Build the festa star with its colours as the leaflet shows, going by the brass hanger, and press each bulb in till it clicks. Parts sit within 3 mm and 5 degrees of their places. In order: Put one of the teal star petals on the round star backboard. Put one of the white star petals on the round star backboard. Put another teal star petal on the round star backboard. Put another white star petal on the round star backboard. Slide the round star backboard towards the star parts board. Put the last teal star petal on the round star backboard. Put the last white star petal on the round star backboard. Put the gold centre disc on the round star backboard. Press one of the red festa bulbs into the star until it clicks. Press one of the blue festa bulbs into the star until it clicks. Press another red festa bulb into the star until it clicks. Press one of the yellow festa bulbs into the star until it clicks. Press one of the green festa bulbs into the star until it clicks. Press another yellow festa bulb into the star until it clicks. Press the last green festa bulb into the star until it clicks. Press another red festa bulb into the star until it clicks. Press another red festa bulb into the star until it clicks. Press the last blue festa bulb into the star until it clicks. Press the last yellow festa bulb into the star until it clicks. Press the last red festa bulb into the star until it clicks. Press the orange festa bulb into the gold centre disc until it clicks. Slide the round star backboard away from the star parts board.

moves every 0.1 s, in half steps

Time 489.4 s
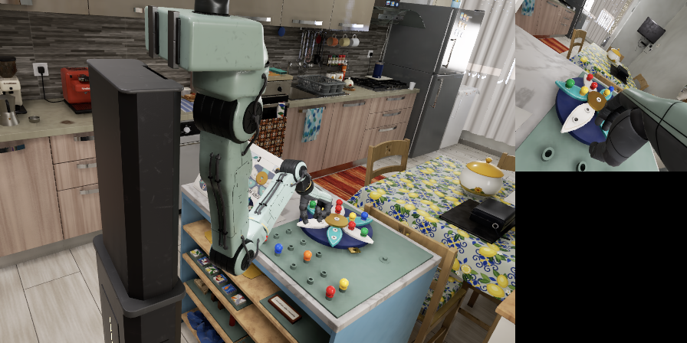C525 R567676538505600503587494548034t520530648i531582650m508582650r487549580e499655449

R404502472498514503500
R405504473499516502500
R405504473499516502500
R405504473498514503500
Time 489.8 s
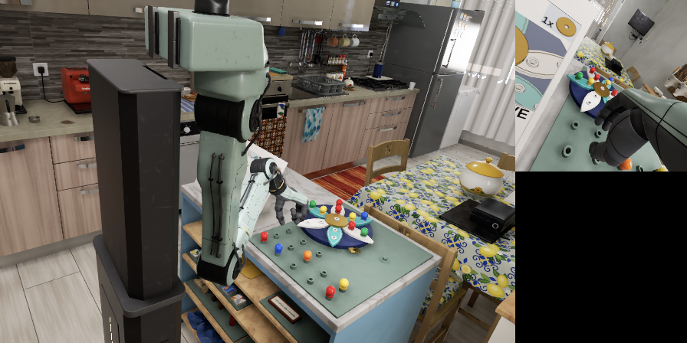C525 R545676531506600503592494538034t520530648i531582650m508582650r487549580e493656439

R416508475496512502500
R430514479497510501500
R447524486499508502500
R463528490498506503500
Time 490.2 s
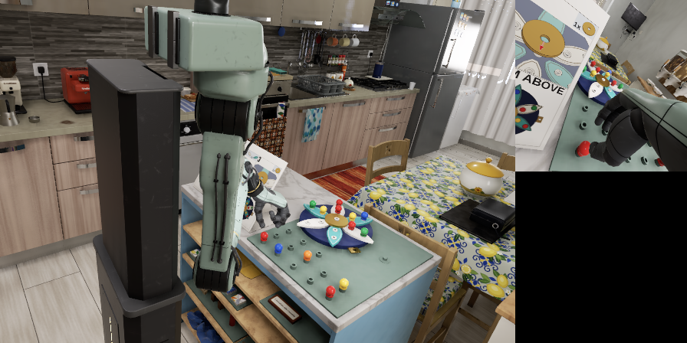C525 R530679527506600502595494530034t520530648i531582650m508582650r487549580e492656433

R481526492
R494522498
hold
R500504500
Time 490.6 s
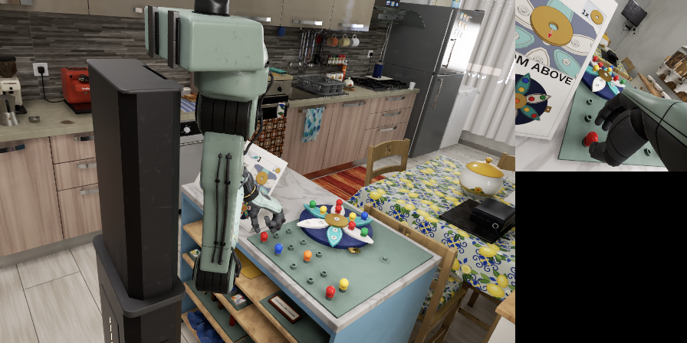C525 R527683526505600501596495529034t520530648i531582650m508582650r487549580e492656431

hold
hold
R500514500
R500528500
R500534500
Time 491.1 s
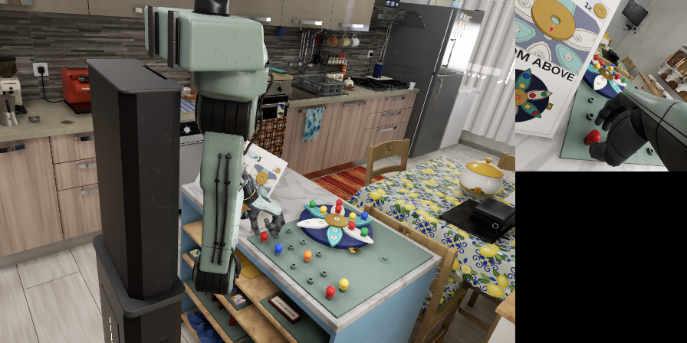C525 R527686526505600501596495529034t520530648i531582650m508582650r487549580e491656430

R500534500
R500524500503500499500
R498514499
R498506499
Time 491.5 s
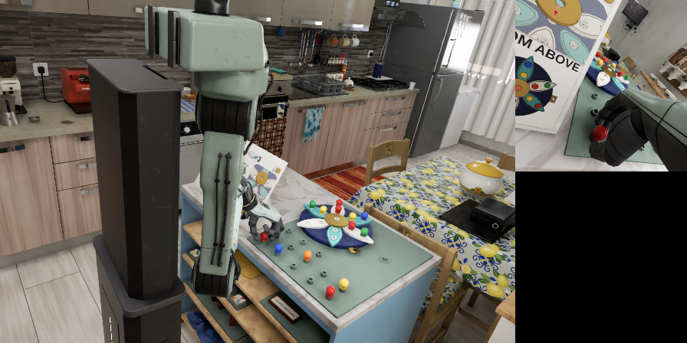C525 R527692526505600502596495529034t520530648i531582650m508582650r487549580e491655428

hold
hold
Rt500503500i500496500m500496500
Rt500504500i500494500m500495500
Rt500504500i500494500m500495500
